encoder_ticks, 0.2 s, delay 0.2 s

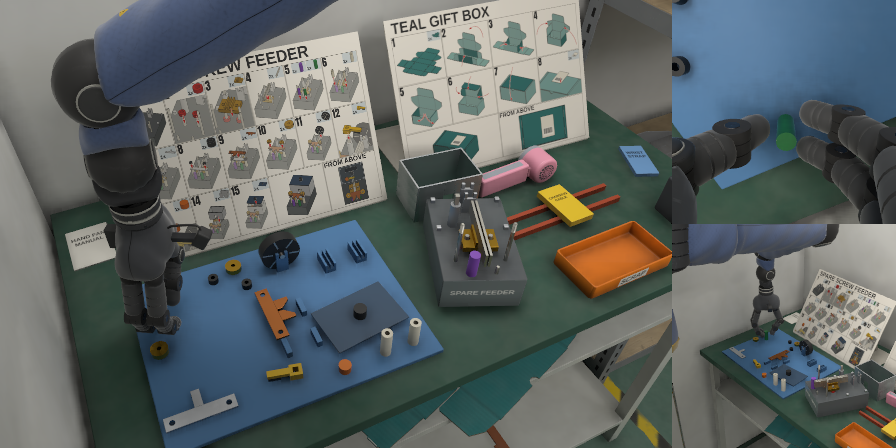R joints 81 13 -113 74 -64 -2 22, 826 -7 54, -1 0 -100, -65 76 0, 21, tips 0 -22 177, 15 21 178, -15 21 178. Torso joints 899. Base. Camera 268 198 734, 52 -51 -69, -69 -72 0
2972,2197,765,2887,1319,2030,2296,21,0,-22,177,15,21,178,-15,21,178,899,0,0,2048

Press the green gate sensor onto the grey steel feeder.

2971,2198,765,2888,1320,2028,2295,19,0,-20,177,15,19,178,-15,19,178,898,0,0,2048
